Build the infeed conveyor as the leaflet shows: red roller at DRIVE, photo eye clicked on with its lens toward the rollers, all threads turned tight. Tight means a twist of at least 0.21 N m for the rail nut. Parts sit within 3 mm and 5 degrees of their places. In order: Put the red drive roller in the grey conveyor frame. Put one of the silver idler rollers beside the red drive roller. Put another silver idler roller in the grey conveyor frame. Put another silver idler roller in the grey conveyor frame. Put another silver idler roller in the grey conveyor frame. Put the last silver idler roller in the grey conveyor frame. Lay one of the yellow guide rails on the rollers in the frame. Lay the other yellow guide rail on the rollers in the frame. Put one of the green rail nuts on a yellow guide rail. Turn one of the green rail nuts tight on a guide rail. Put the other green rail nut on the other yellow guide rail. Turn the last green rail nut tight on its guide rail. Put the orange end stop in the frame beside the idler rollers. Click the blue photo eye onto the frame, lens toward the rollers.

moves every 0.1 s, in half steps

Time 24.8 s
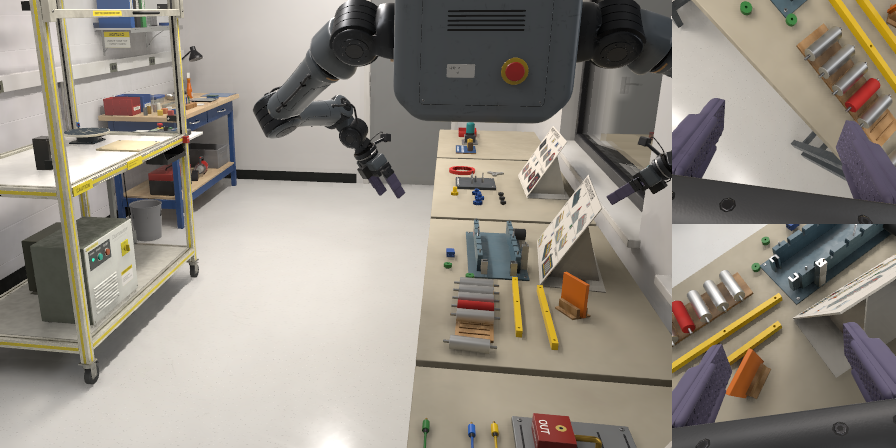C518 R692624687442566548564500577094e710539590 L539630714552585511544484412094e463561646

hold
B500502505
B500507518
B500514535
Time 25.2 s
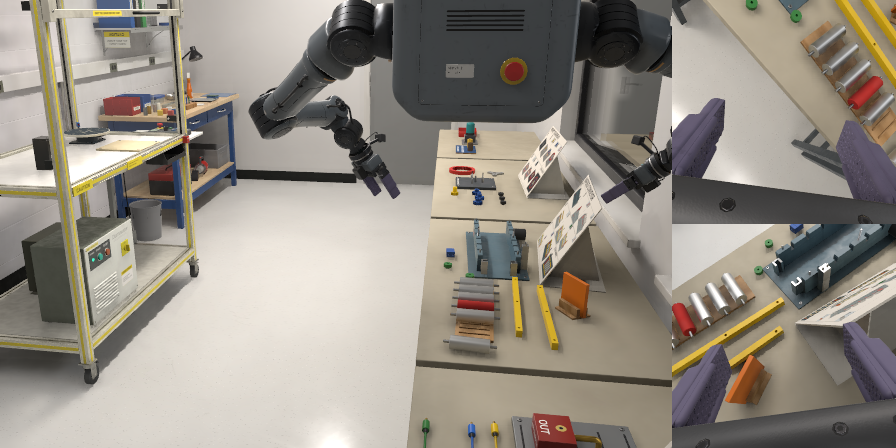C518 R686624692441567545561500579094e709539593 L533630713552585512548484414094e460561644

B500521549
B499525560
B499527565
B499527565
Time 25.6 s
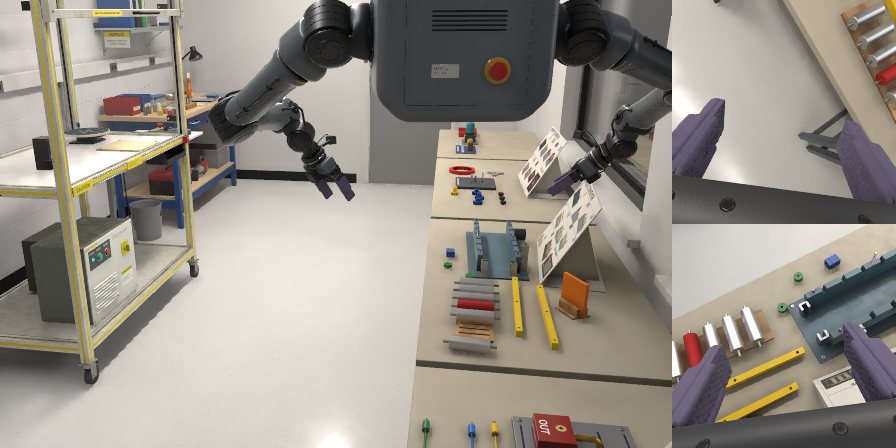C518 R651624712433566534545500589094e693539618 L496630705548585522563484424094e440561625

B499525560
B499521551
B500515537
B500508520
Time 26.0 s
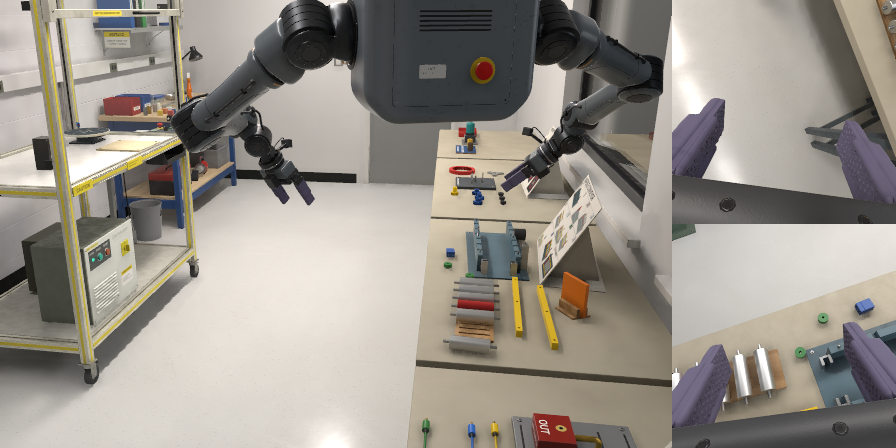C518 R624625723429566525533500594094e675539638 L471630695545585528572484433094e424561605

B501506507
B504515507
B508530515
B511543523
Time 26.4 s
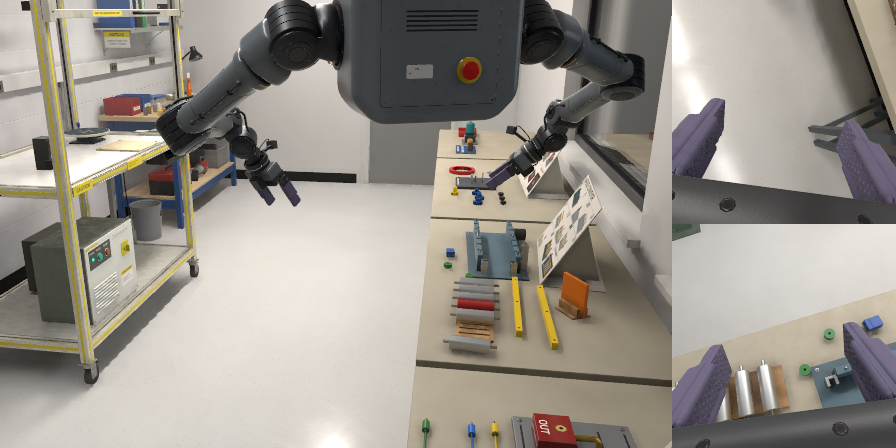C518 R609624726429566522529500596094e666539642 L457630692544585530575484436094e416561601

B512550527
B512550527
B511543523
B508531517
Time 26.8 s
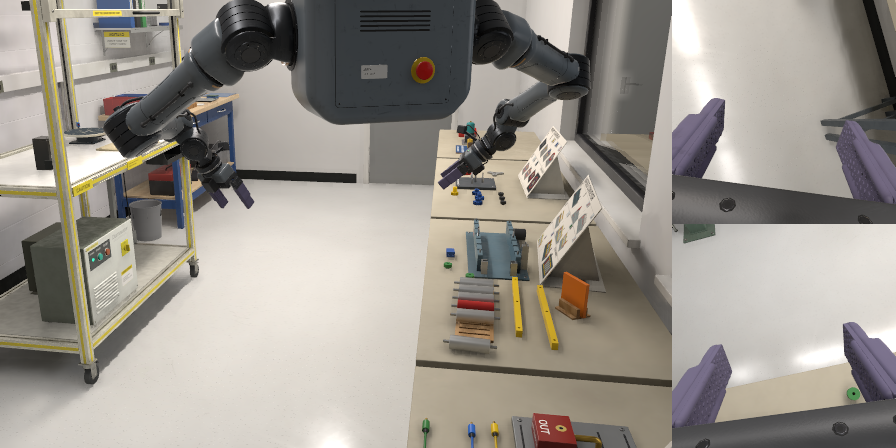C518 R575624731427566516522500598094e639539652 L427630686541585533580484442094e392561591

B504515508
hold
hold
hold
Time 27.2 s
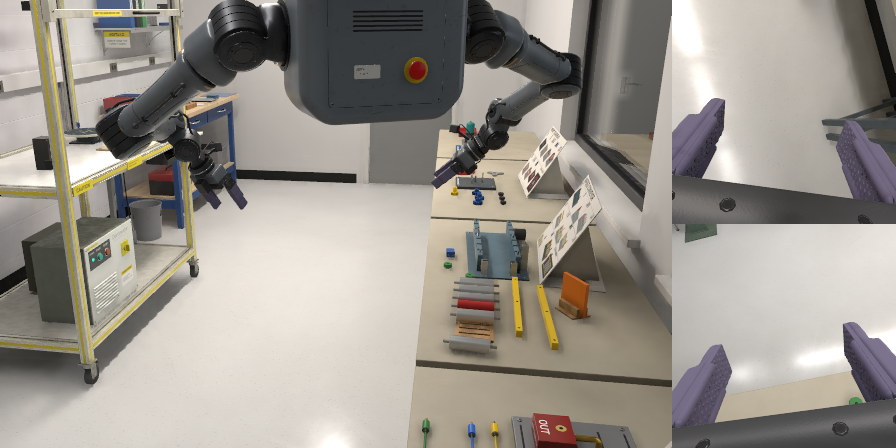C518 R573624731427567516521500598094e634539653 L425630685541585533580484442094e388561589

hold
hold
hold
R504514486499500492460
R507528473496500483460
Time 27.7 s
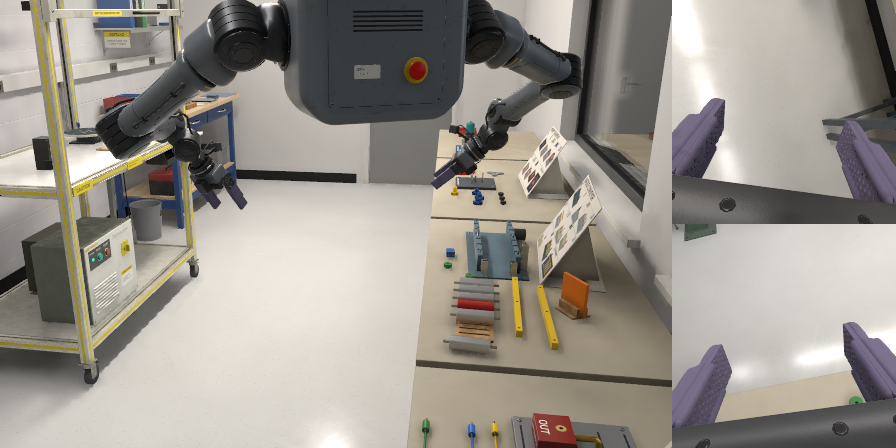C518 R573625730429568515521500598094e634539653 L425630685541585533580484442094e388561589

R513544457495500477460
R516554447493500471500
R519562438492500467500
R519562438492500465464
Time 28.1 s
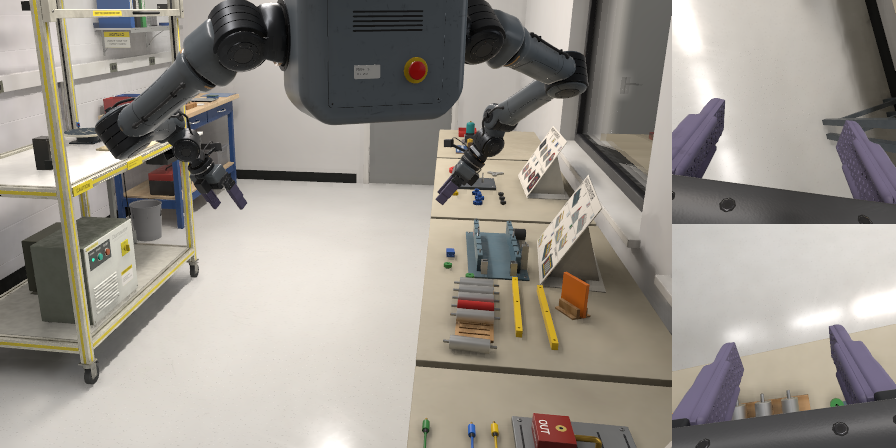C518 R576637719444582512521500598066e636538651 L425630685541585533580484442094e388561589

R521562436492500465500
R519562436492500465500
R519562436492500465500
R519562436492500465500
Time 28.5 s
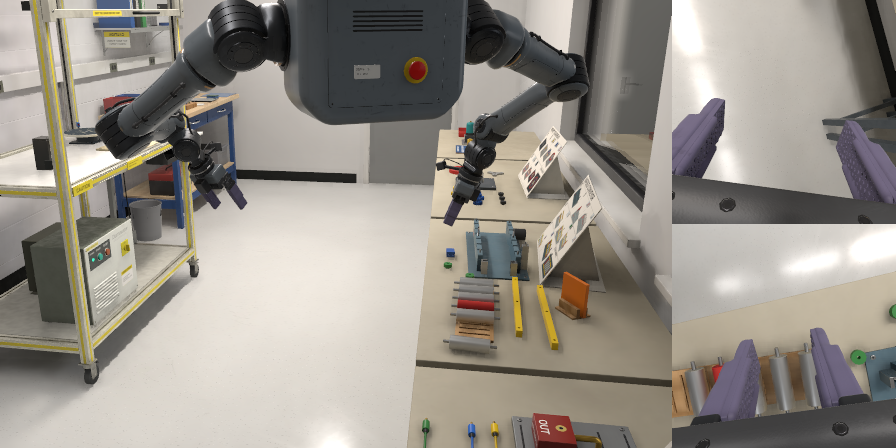C518 R580649707465593507521500598044e636540650 L425630685541585533580484442094e388561589

R522562434492500465500
R521560436492500465500
R521558436492500463500
R521558436492500463500
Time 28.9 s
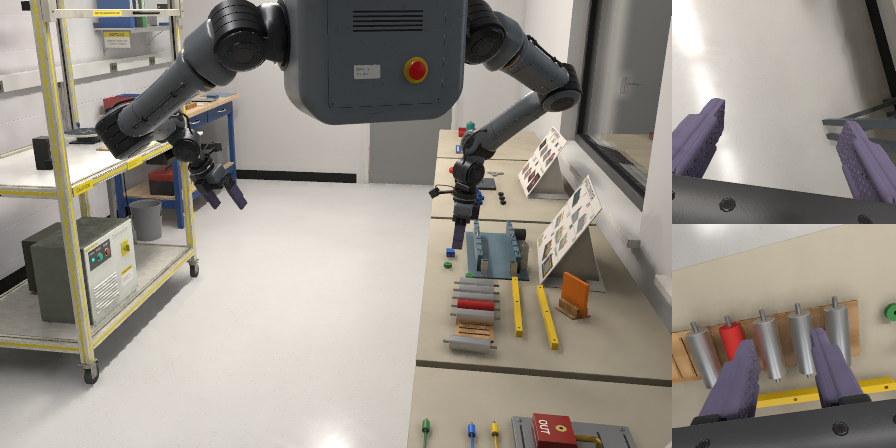C518 R585664691495600501521500598044e632547651 L425630685541585533580484442094e388561589

R519558436492500465500
R521558436492500465500
R521556436492500465500
R519552440494500467500
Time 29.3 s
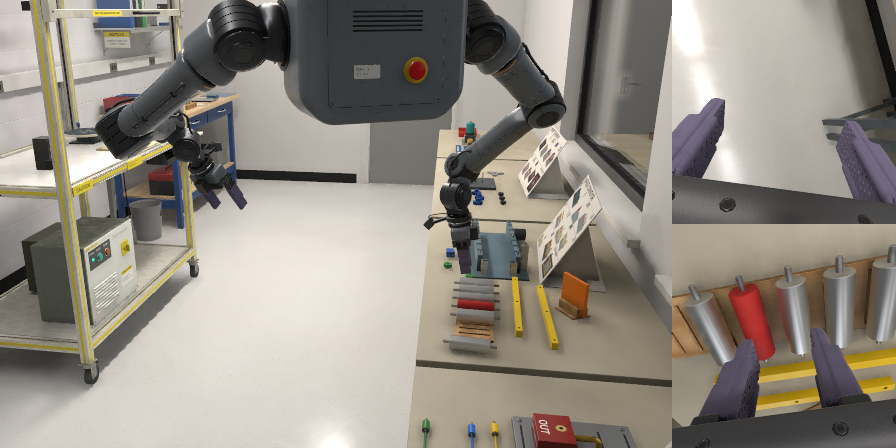C518 R590677677521598495521500598044e623557653 L425630685541585533580484442094e388561589

R514542449493500471500
R513534459495500477500
R509524475498500484500
R506514485499500490500
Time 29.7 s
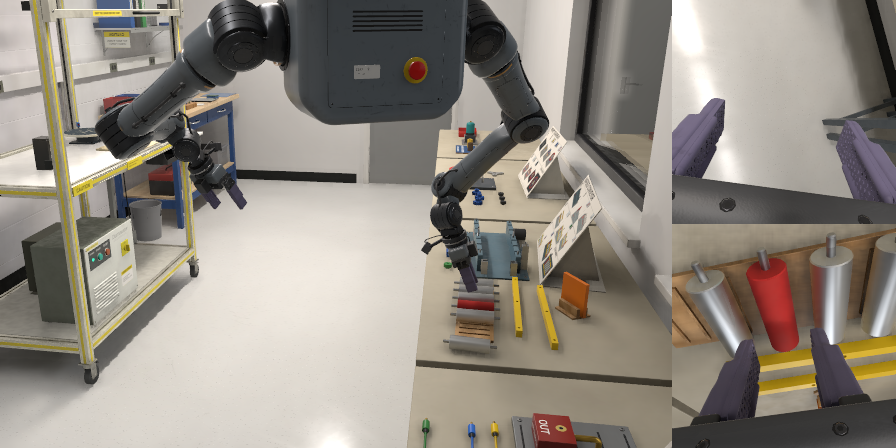C518 R593685668538592492521500598044e614566653 L425630685541585533580484442094e388561589

R503506492498500496500
hold
hold
hold
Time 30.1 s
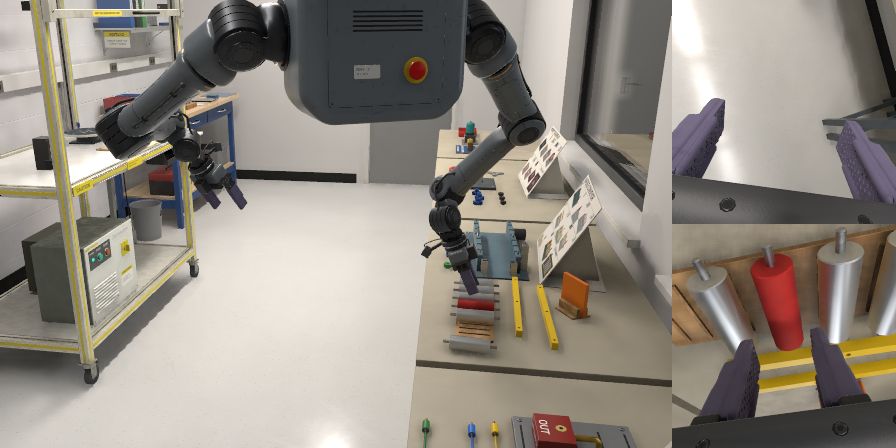C518 R594685667540591491521500598044e613567653 L425630685541585533580484442094e388561589

R502516500
R508534501
R512546497
R515548496
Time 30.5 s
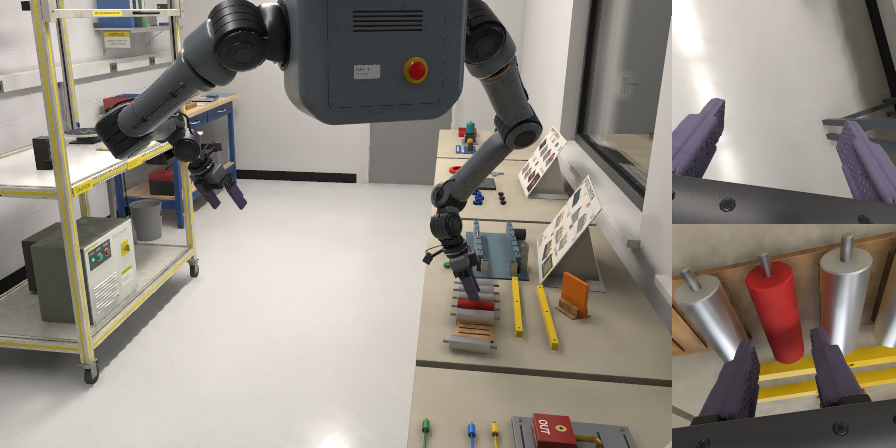C518 R595692667540591491521500598044e610569652 L425630685541585533580484442094e388561589

R515540496
R510530499
R508524499
R506518497
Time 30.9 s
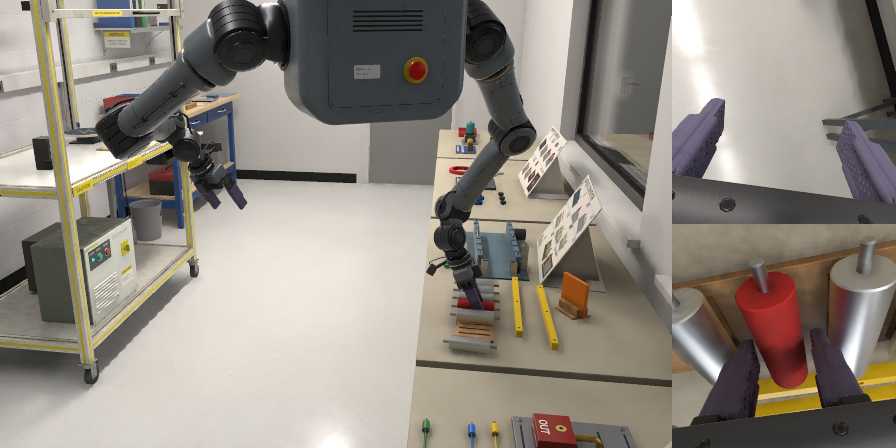C518 R598699666540591491521500598044e606573651 L425630685541585533580484442094e388561589

R504510498
hold
hold
R500500500500502500460
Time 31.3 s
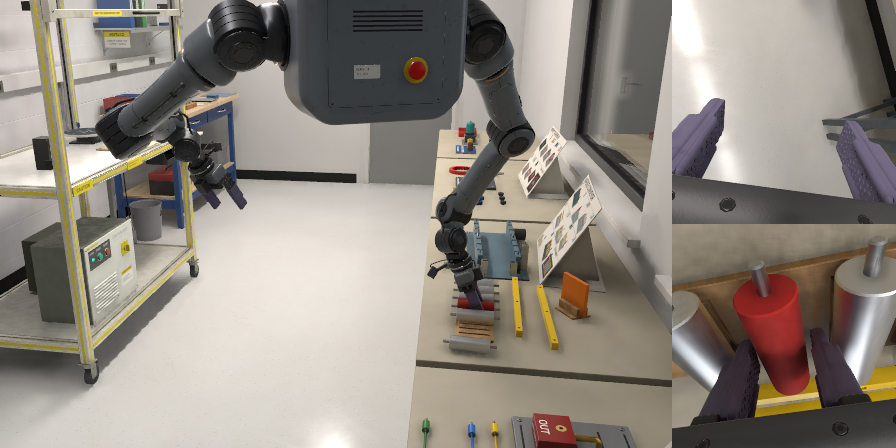C518 R598700666540591491521500598044e606573651 L425630685541585533580484442094e388561589

R500500500500502500460
R500500500500500500460
hold
R500500500500500500490
R500500500500500500490
R500500500500500500490
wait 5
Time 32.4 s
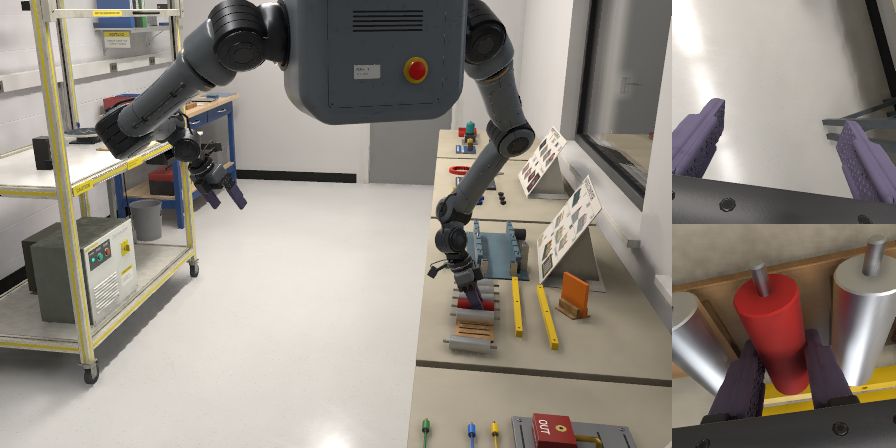C518 R598700666540591491522500598035e606573651 L425630685541585533580484442094e388561589

R500482500
R500462500
R502442502
R502426500
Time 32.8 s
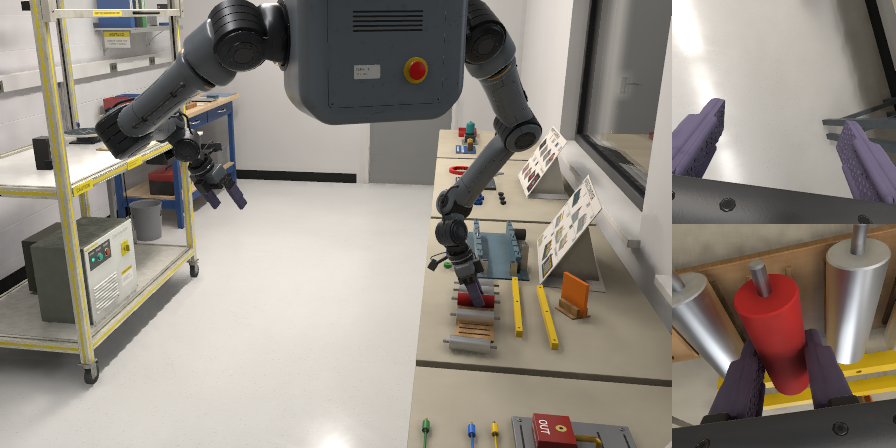C518 R598693666540591491522500598035e611569651 L425630685541585533580484442094e388561589

R500418500
R500418502
R500428500
R502442500500500498500
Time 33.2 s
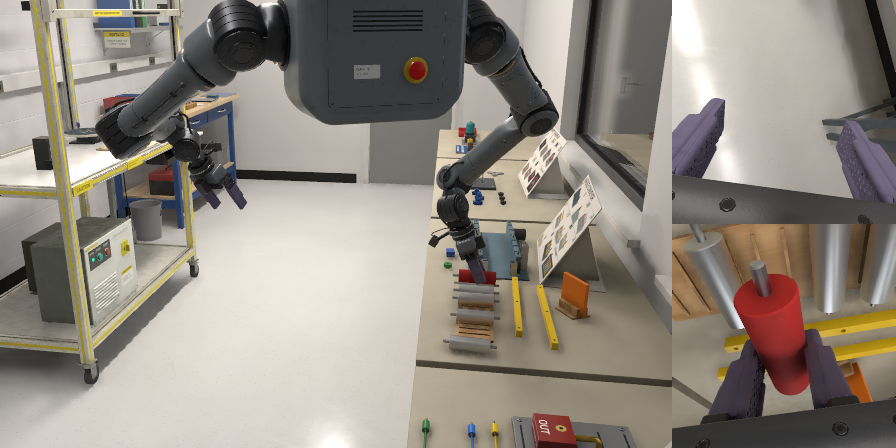C518 R598676666539591491522500598035e621560653 L425630685541585533580484442094e388561589

R500462500
R500476500
hold
R500496500
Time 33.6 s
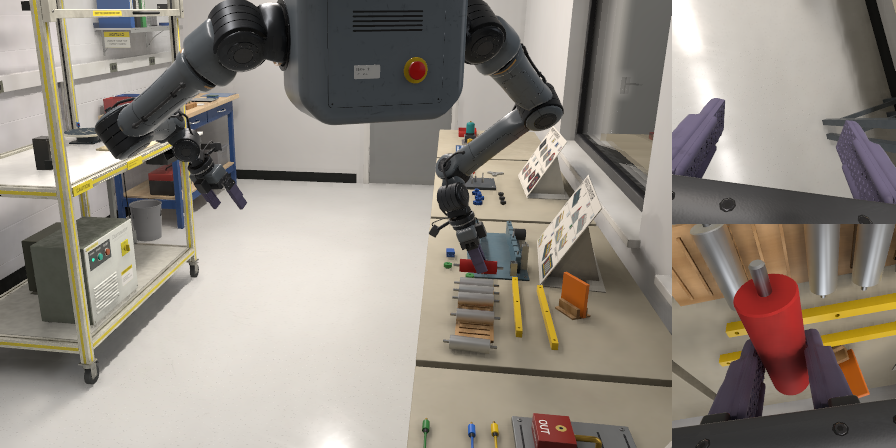C518 R598670666540591491522500598035e623557653 L425630685541585533580484442094e388561589

hold
hold
B500499501
B498495506
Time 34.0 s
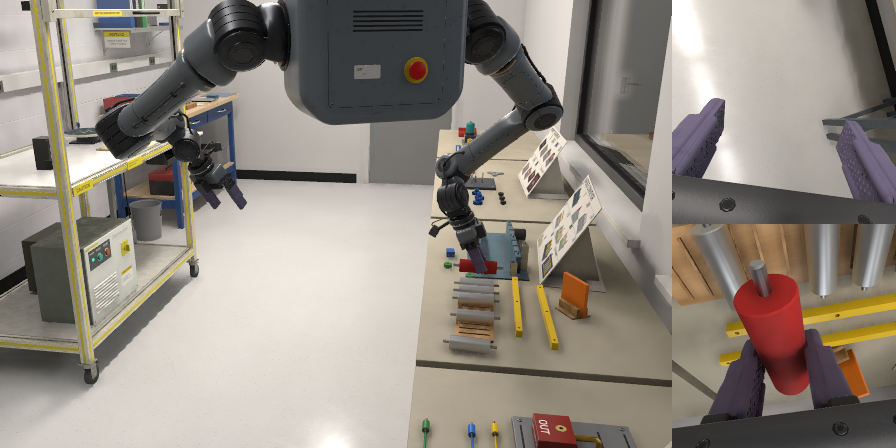C518 R598670666540591491521500598035e623557653 L424630685541585533580484443094e388561589

B496489517
B493480529
B491472541
R504498501 B489465551
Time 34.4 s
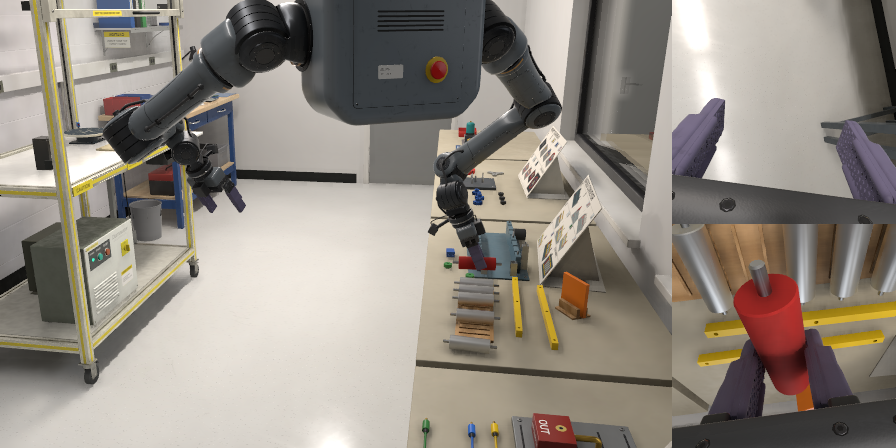C518 R599670674541591495512500599035e624557662 L424630675538585537586484451094e396561579

B487460560
B486455567
B485451572
B485449575
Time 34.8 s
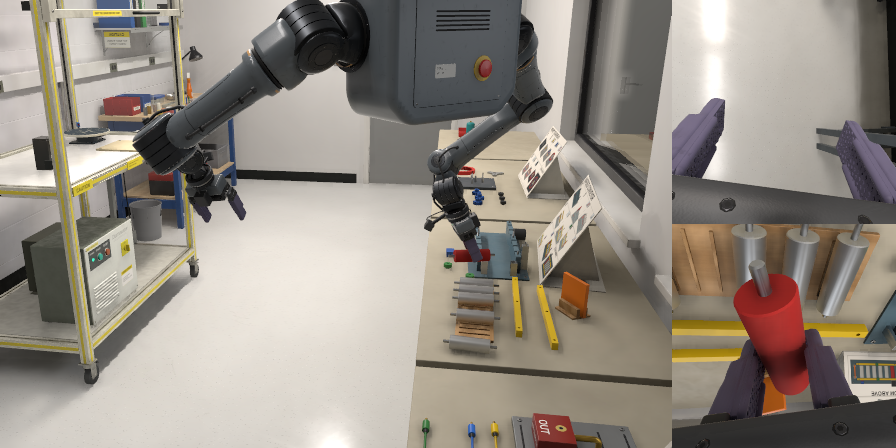C518 R598670690541591504491500600035e625557683 L427630655529585544594484470094e418561556

B485448576
B485449575
B486452572
B486455567
